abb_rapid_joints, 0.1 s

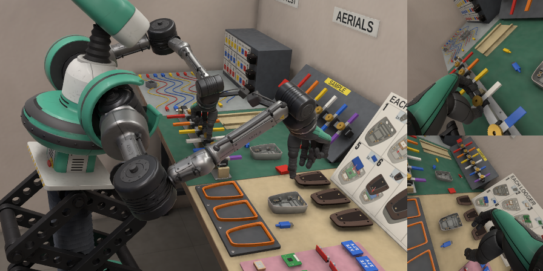R joints 130 109 -90 106 105 -83 -25, 398 -497 173, 0 0 -100, 91 41 0, 50, tips 15 14 125, 24 79 125, 7 80 125, -10 41 66, -21 40 59. L joints 120 -5 -101 95 96 -112 162, 404 -63 74, 0 0 -100, -39 -92 0, 22, tips 15 -29 124, 24 -66 125, 6 -66 125, -10 -40 66, -22 -39 59. Torso joints 165. Base. Camera -245 -1181 670, 45 79 -42, 88 -48 4
T_ROB_R: MoveAbsJ [129.7,108.6,-90.4,105.7,104.7,-82.8,-24.6], vmax, fine, tool0;
T_ROB_R: g_MoveTo 50.2;
T_ROB_R: Set_thumb [14.6,14.2,124.6];
T_ROB_R: Set_index [23.6,79.1,125.4];
T_ROB_R: Set_middle [6.6,79.8,125.4];
T_ROB_R: Set_ring [-10.3,40.6,65.6];
T_ROB_R: Set_little [-21.1,39.5,59.2];
T_ROB_L: MoveAbsJ [120.5,-4.6,-101.0,94.7,95.5,-112.3,161.8], vmax, fine, tool0;
T_ROB_L: g_MoveTo 22.1;
T_ROB_L: Set_thumb [15.1,-28.7,124.1];
T_ROB_L: Set_index [23.8,-66.1,125.3];
T_ROB_L: Set_middle [6.2,-65.5,124.7];
T_ROB_L: Set_ring [-9.7,-40.1,65.9];
T_ROB_L: Set_little [-21.5,-38.8,59.5];
Set_torso [165.3];
Set_base [0.0,0.0,0.0];

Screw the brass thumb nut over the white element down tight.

T_ROB_R: MoveAbsJ [129.7,108.5,-90.4,105.7,104.6,-82.9,-24.5], vmax, fine, tool0;
T_ROB_R: g_MoveTo 50.4;
T_ROB_R: Set_thumb [14.8,14.8,124.8];
T_ROB_R: Set_middle [6.6,79.7,125.5];
T_ROB_R: Set_ring [-10.4,40.6,65.1];
T_ROB_R: Set_little [-21.4,39.5,58.5];
T_ROB_L: MoveAbsJ [120.8,-2.0,-100.4,100.5,89.6,-109.9,153.2], vmax, fine, tool0;
T_ROB_L: g_MoveTo 3.1;
T_ROB_L: Set_thumb [16.1,-44.7,119.1];
T_ROB_L: Set_index [22.8,-58.1,123.3];
T_ROB_L: Set_middle [6.2,-57.5,122.7];
T_ROB_L: Set_ring [-9.7,-40.0,63.1];
T_ROB_L: Set_little [-20.5,-38.8,56.5];
Set_base [0.0,0.2,0.0];
